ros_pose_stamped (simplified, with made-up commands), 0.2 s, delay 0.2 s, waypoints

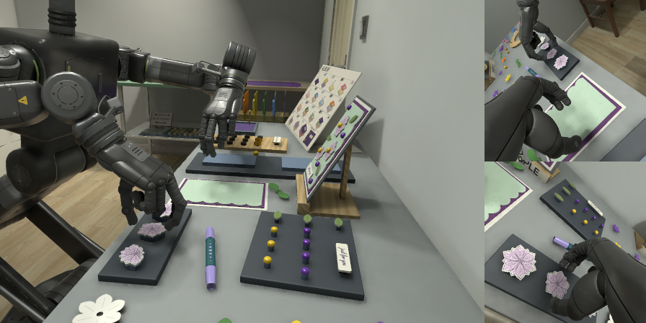R 490 -332 44, 0 0 -100, 98 20 0, 48, tips 15 15 124, 24 78 126, 6 78 125, -10 40 66, -21 39 59. L 497 -54 92, 0 0 -100, 5 100 0, 49, tips 15 -15 125, 24 -79 125, 6 -79 126, -10 -40 66, -22 -39 59. Base. Camera 778 -786 325, -27 91 -32, 96 29 3
right_pose: {position: {x: 0.4903, y: -0.3319, z: 0.0445}, orientation: {x: -0.634, y: -0.773, z: 0.000, w: 0.001}}
right_gripper: {position: 0.0480}
right_thumb: {thumb_x: 0.0147, thumb_y: 0.0153, thumb_z: 0.1244}
right_index: {index_x: 0.0238, index_y: 0.0781, index_z: 0.1257}
right_middle: {middle_x: 0.0064, middle_y: 0.0785, middle_z: 0.1253}
right_ring: {ring_x: -0.0097, ring_y: 0.0404, ring_z: 0.0660}
right_little: {little_x: -0.0214, little_y: 0.0390, little_z: 0.0594}
left_pose: {position: {x: 0.4970, y: -0.0536, z: 0.0921}, orientation: {x: 0.025, y: 1.000, z: 0.001, w: 0.000}}
left_gripper: {position: 0.0488}
left_thumb: {thumb_x: 0.0154, thumb_y: -0.0152, thumb_z: 0.1247}
left_index: {index_x: 0.0237, index_y: -0.0787, index_z: 0.1254}
left_middle: {middle_x: 0.0064, middle_y: -0.0793, middle_z: 0.1256}
left_ring: {ring_x: -0.0099, ring_y: -0.0404, ring_z: 0.0660}
left_little: {little_x: -0.0216, little_y: -0.0393, little_z: 0.0595}
base: {forward: 0.0000, left: 0.0000, turn_left: 0.000}

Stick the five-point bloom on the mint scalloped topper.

right_pose: {position: {x: 0.4910, y: -0.3324, z: 0.0266}, orientation: {x: -0.632, y: -0.775, z: 0.000, w: 0.000}}
right_gripper: {position: 0.0471}
right_thumb: {thumb_x: 0.0145, thumb_y: 0.0158, thumb_z: 0.1241}
right_index: {index_x: 0.0238, index_y: 0.0782, index_z: 0.1257}
right_middle: {middle_x: 0.0064, middle_y: 0.0786, middle_z: 0.1253}
right_ring: {ring_x: -0.0098, ring_y: 0.0404, ring_z: 0.0654}
right_little: {little_x: -0.0208, little_y: 0.0389, little_z: 0.0593}
left_pose: {position: {x: 0.4970, y: -0.0533, z: 0.0921}, orientation: {x: 0.026, y: 1.000, z: 0.003, w: 0.001}}
left_gripper: {position: 0.0487}
left_thumb: {thumb_x: 0.0153, thumb_y: -0.0152, thumb_z: 0.1246}
left_index: {index_x: 0.0237, index_y: -0.0789, index_z: 0.1254}
left_middle: {middle_x: 0.0064, middle_y: -0.0787, middle_z: 0.1251}
left_ring: {ring_x: -0.0099, ring_y: -0.0406, ring_z: 0.0661}
left_little: {little_x: -0.0209, little_y: -0.0392, little_z: 0.0586}
base: {forward: 0.0001, left: 0.0002, turn_left: 0.000}
